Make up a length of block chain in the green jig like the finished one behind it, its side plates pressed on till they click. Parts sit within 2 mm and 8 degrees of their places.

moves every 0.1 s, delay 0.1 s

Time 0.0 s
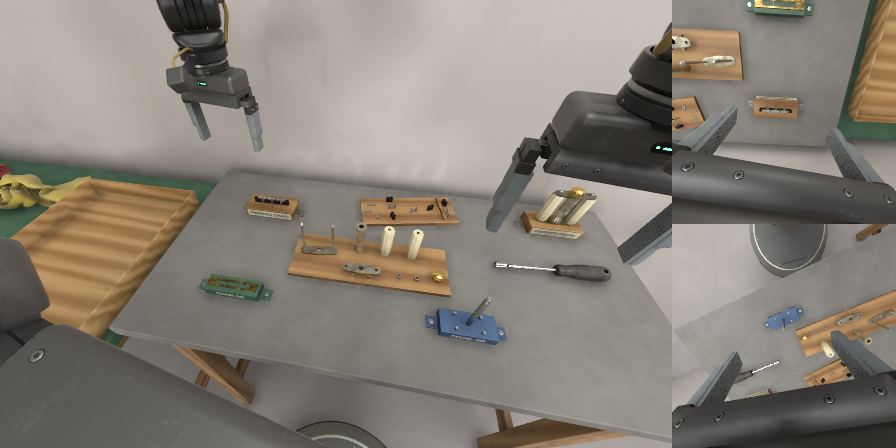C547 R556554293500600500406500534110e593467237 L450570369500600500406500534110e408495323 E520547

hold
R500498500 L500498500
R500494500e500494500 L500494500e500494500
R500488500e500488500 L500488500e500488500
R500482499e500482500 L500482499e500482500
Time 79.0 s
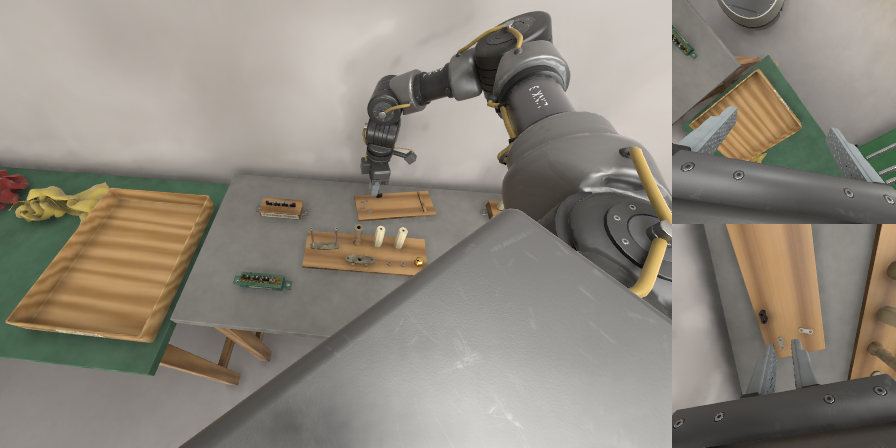C555 R531659392500600499510499400019e572552365 L358567270500600500418500443110e371492209 E465555

R515516514501498500500
R509513508
R504509503500499500500
R500505500
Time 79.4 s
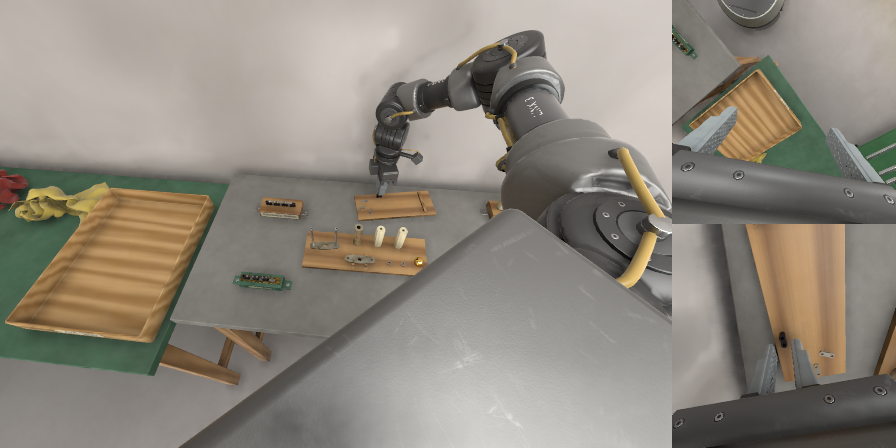C555 R537665397500600500513500401019e573558364 L358567270500600500418500443110e371492209 E465555

hold
R500500500
hold
hold
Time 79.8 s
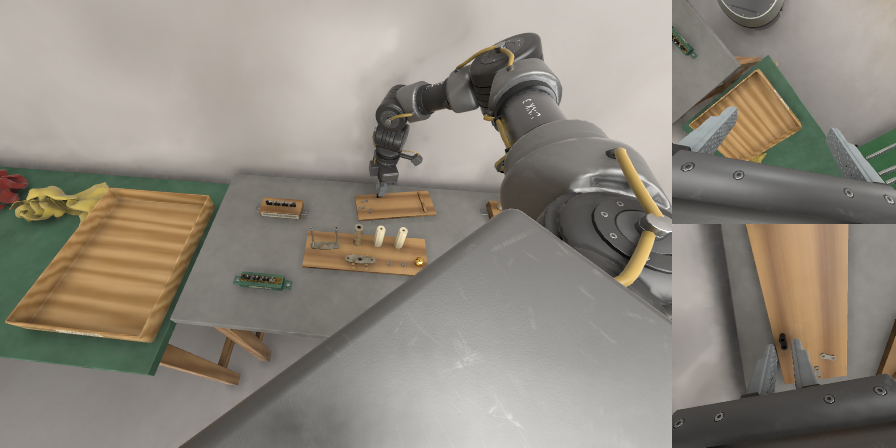C555 R537666397500600500513500401019e573559364 L358567270500600500418500443110e371492209 E465555

R500503500
R500507500
R500508500
R500507501
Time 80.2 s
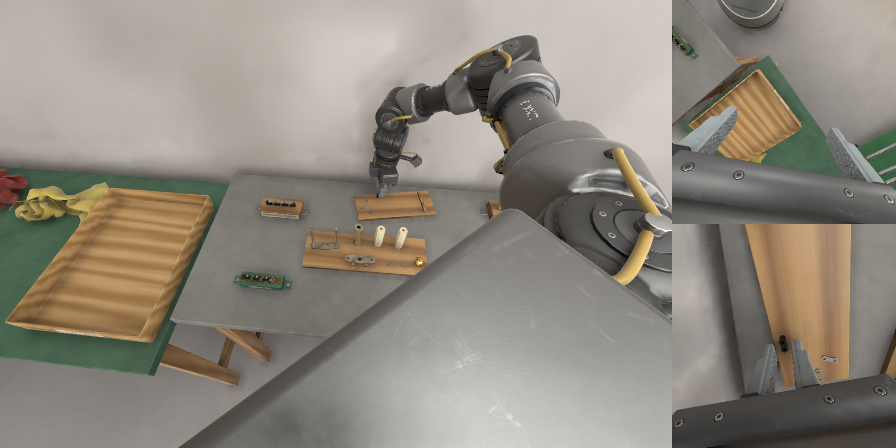C555 R537668397500600500513500401019e573560364 L358567270500600500418500443110e371492210 E465555

R500506500
R500505499
R500503500
hold
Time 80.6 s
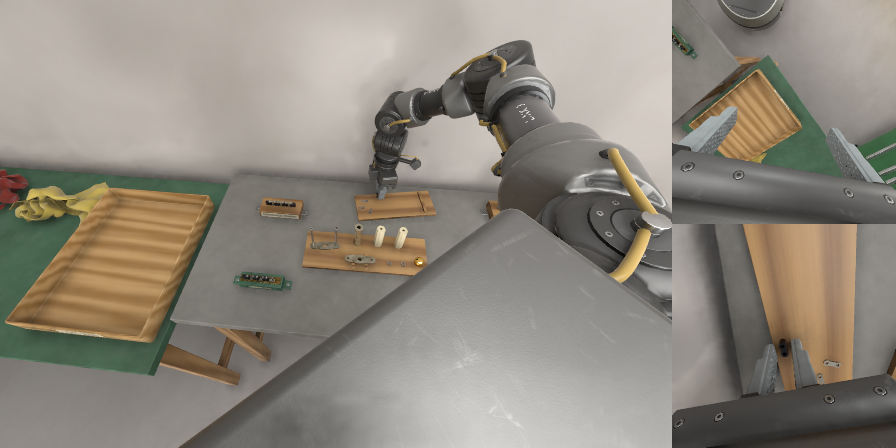C555 R537670397500600500513500401019e572561364 L358567270500600500418500443110e371492209 E465555

hold
hold
R500500500500500500481
hold
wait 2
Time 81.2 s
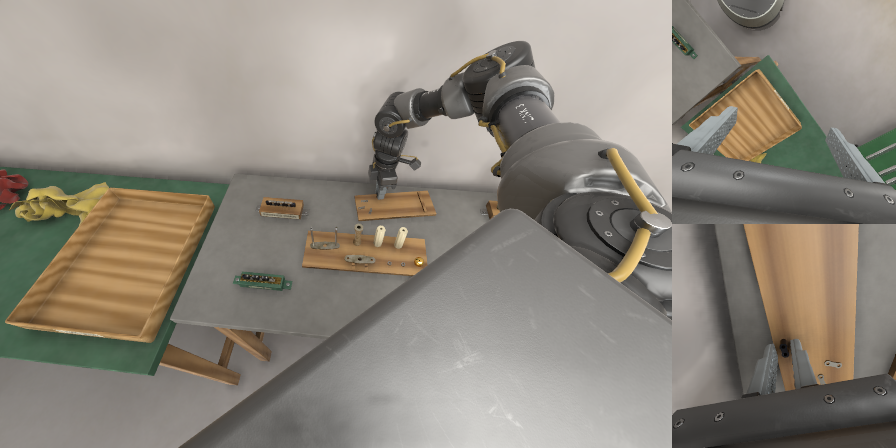C555 R537671398500600500513500401011e571562364 L358567270500600500418500443110e371492209 E465555

hold
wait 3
R500495500
R500488499
R497481497
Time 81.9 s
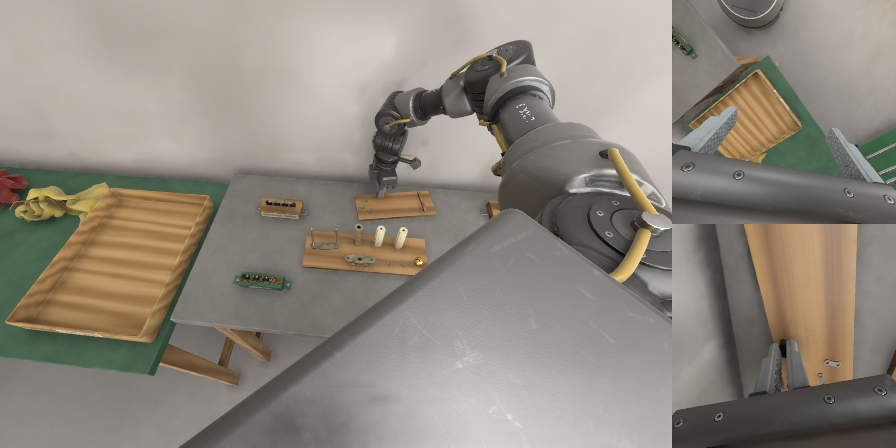C555 R537669397500600500513500401008e572561364 L358567270500600500418500443110e371492209 E465555

R493477492500501500500
R485474484500502500500
R477474476500502499500
R469474469500502499500e493484502
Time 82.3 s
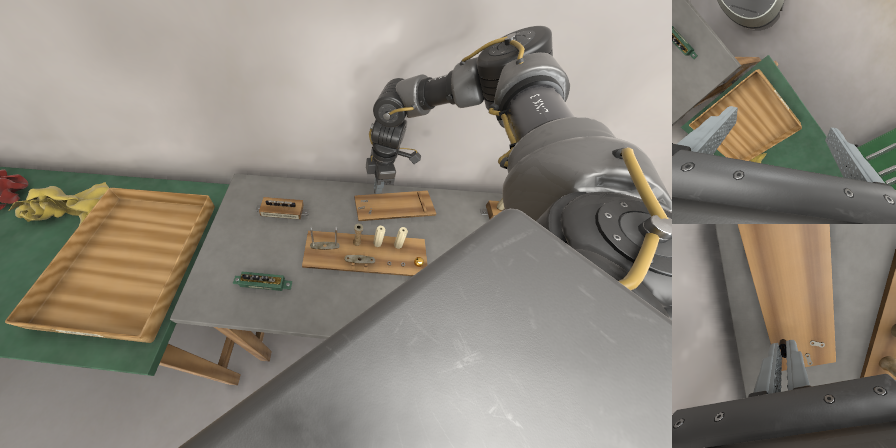C555 R533660393500600500511500401008e574556364 L358567270500600500418500443110e371492209 E465555

R464474465500503500500e488484504
R463475463499503500500
R462476462499503500500
R462478462499503500500
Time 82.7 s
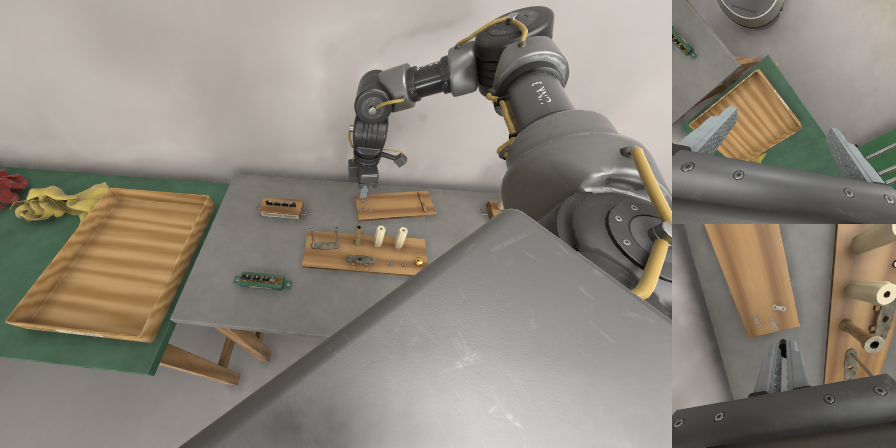C555 R519650379500600501508501400008e571550365 L358567270500600500418500443110e371492210 E465555

R462479462499503500500
R461482462500503500500e467490504
R460486461500503500500e462491503
R459491460500503500500e456495501
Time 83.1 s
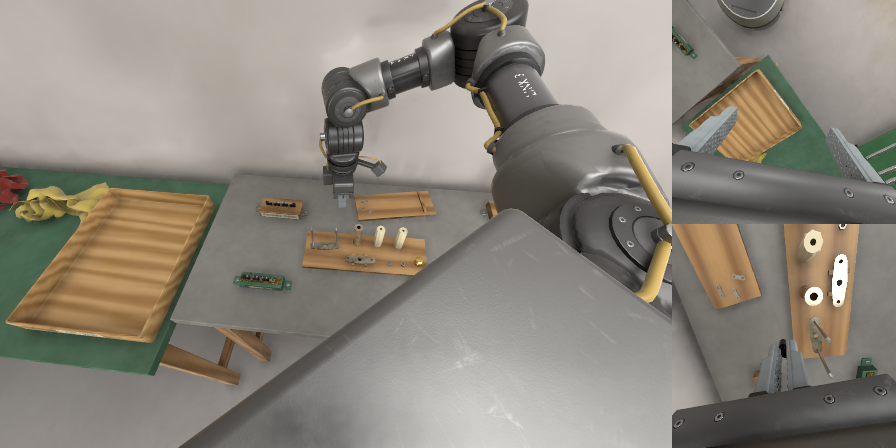C555 R503642363500600501503501400008e559547367 L358567270500600500418500443110e371492209 E465555

R460496459499503500500e455501499
R459499458499503500500e450502496
R459503459499503500500e449504494
R460508460500503500500e448509491
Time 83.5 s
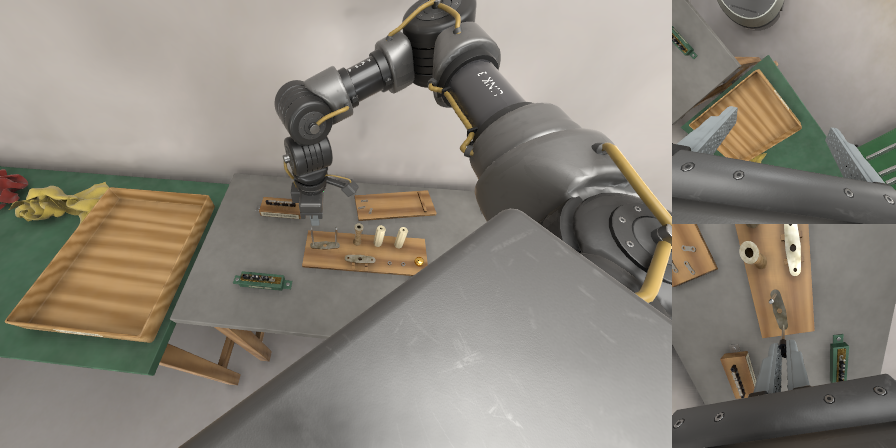C555 R486640347500600500499500400008e540546367 L358567270500600500418500443110e371492210 E465555

R462515461500503501500e451514489
R464522463500503501500
R466526467500503500500
R472527472500503500500
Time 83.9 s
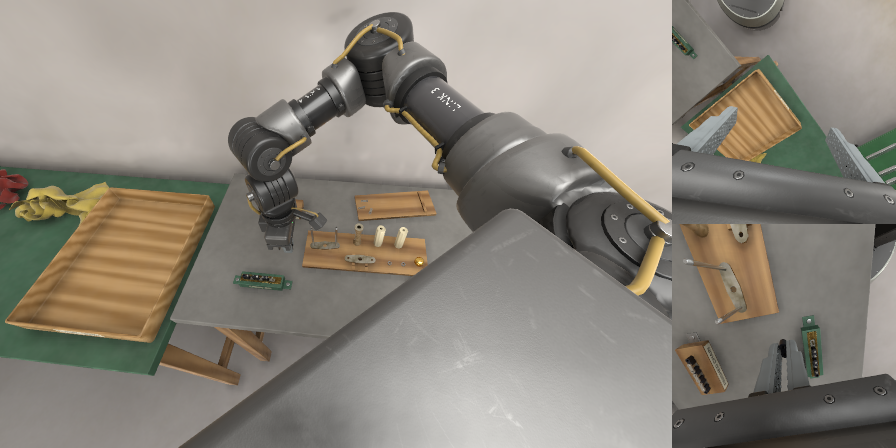C555 R471647331500600500495500400008e519551362 L358567270500600500418500443110e371492210 E465555

R477525478
R484523484500502501500
R490519489500502501500
R495513494
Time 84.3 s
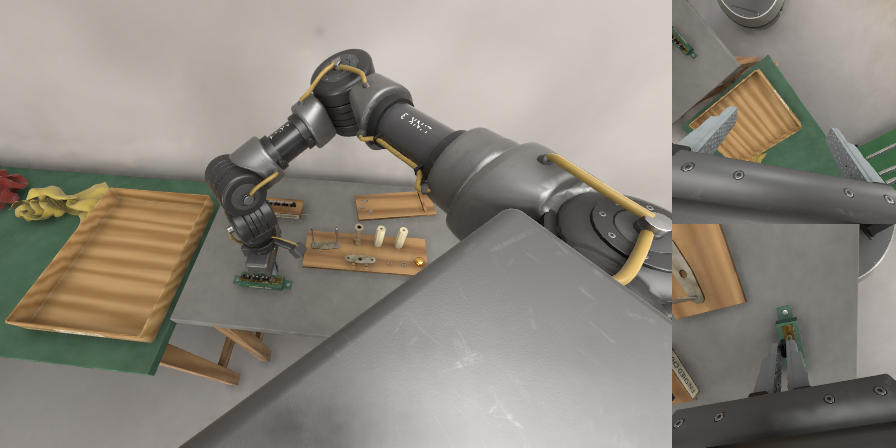C555 R462657323500600500491500400008e507561355 L358567270500600500418500443110e371492210 E465555

R499508498500501500500
hold
hold
R500500500
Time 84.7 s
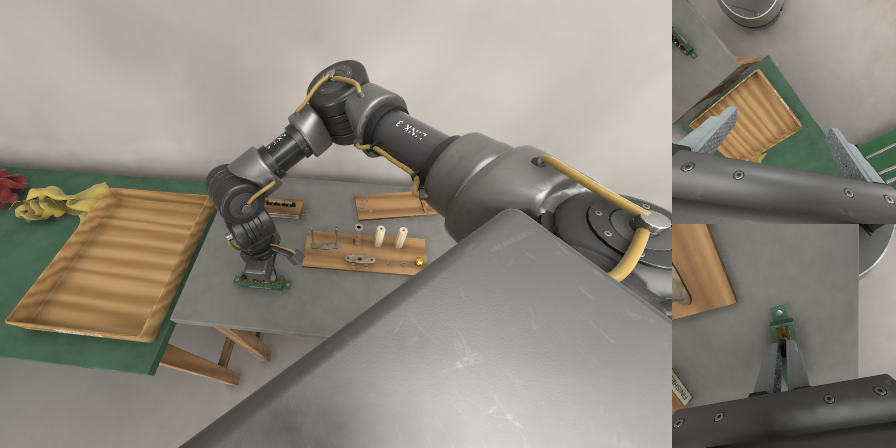C555 R461660322500600500490500401008e505564354 L358567270500600500418500443110e371492210 E465555

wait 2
R500503500
R500506500
R500507500
R500505500
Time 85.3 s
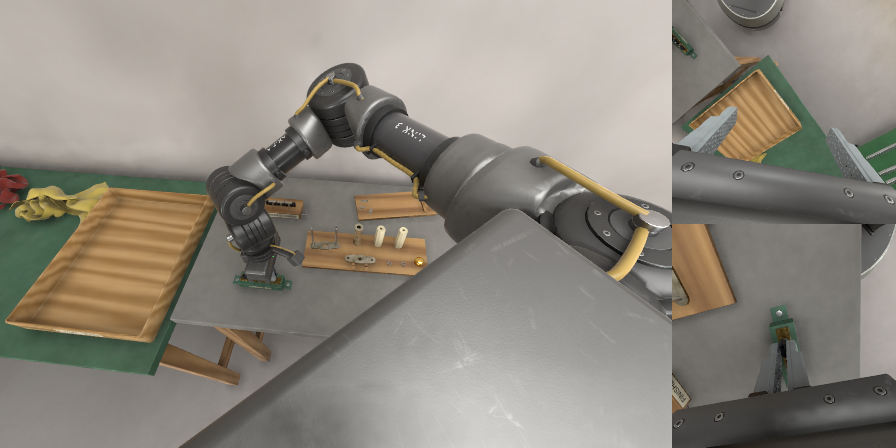C555 R461662322500600500490500401008e505565354 L358567270500600500418500443110e371492210 E465555

R500503500
R500502500
R500503500
R500504500
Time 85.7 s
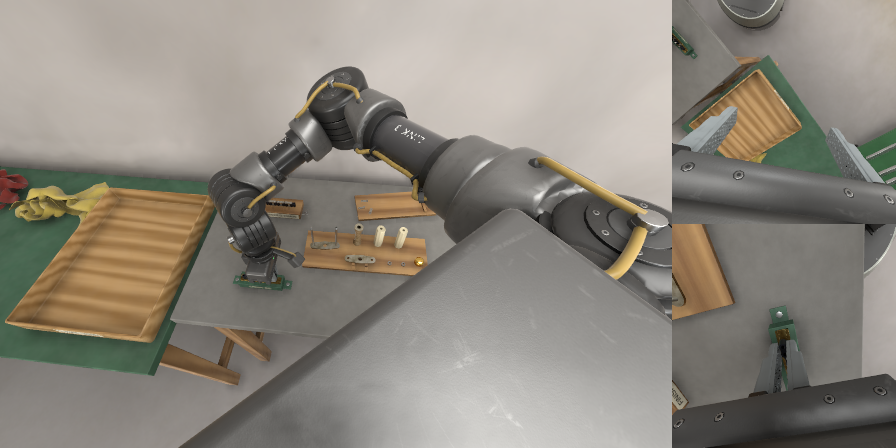C555 R461663322500600500490500401008e505566353 L358567270500600500418500443110e371492210 E465555

R501505500
R501506500
R500506500
R500505500
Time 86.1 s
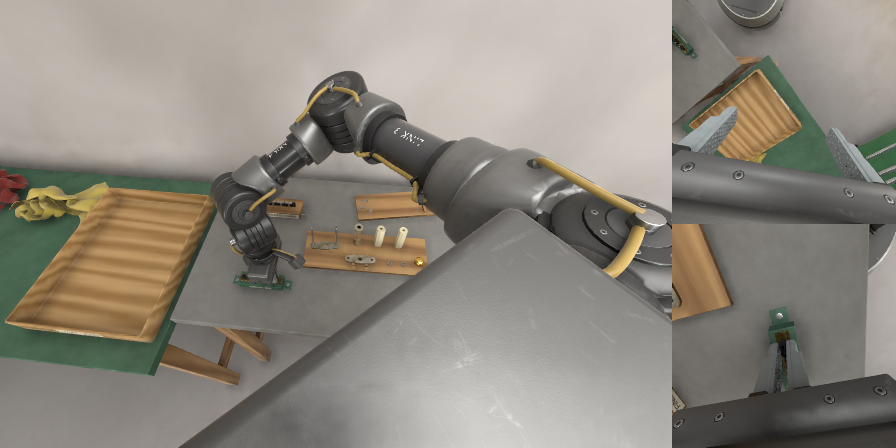C555 R461665322500600500490500401008e505568353 L358567270500600500418500443110e371492210 E465555

R500504500e499500499
R500504500e500499500
hold
hold
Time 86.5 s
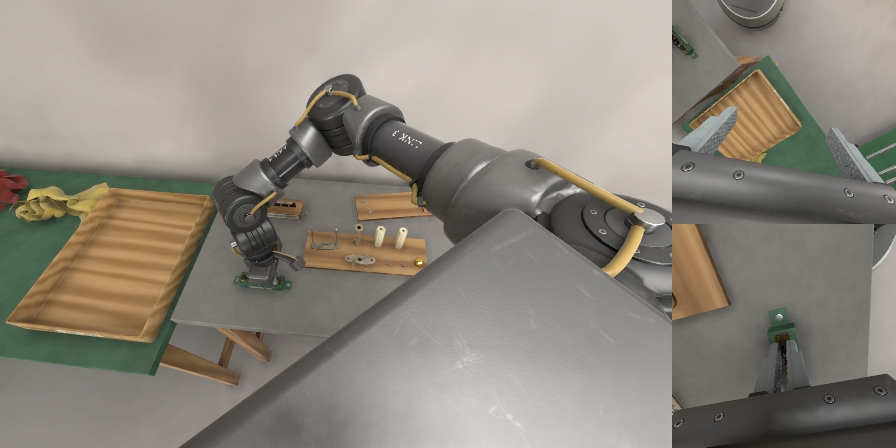C555 R461667322500600500490500401009e504569353 L358567270500600500418500443110e371492210 E465555

hold
R501500500500500500510
R501500500500500500508
hold
R500500500
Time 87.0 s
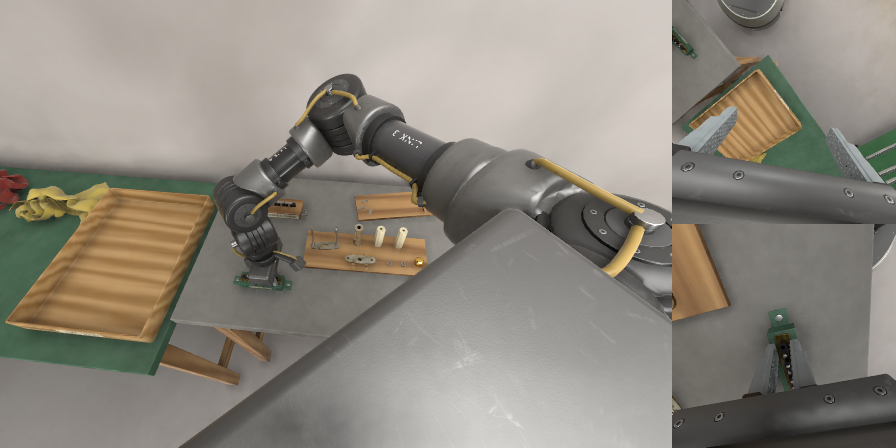C555 R461667322500600500490500401019e504569353 L358567270500600500418500443110e371492210 E465555

hold
R500496500
R500490500
R502483502
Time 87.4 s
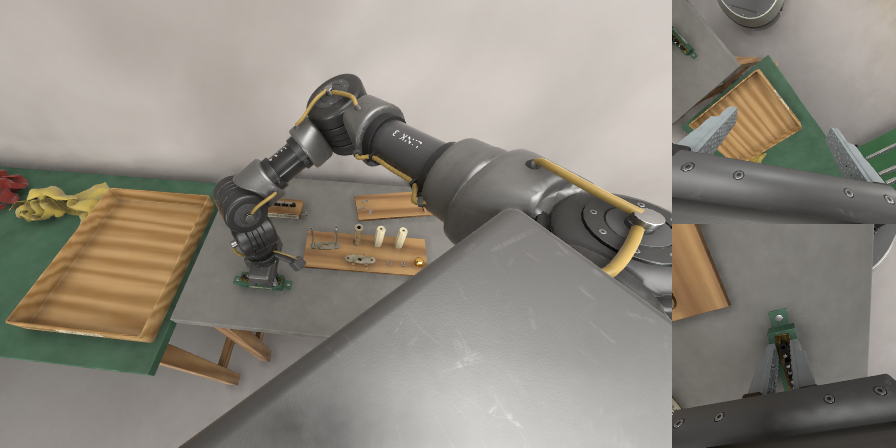C555 R461667322500600500490500401016e504569353 L358567270500600500418500443110e371492210 E465555

R504477504
R510471512500499500500
R517468519500498500500
R525466527500497500500
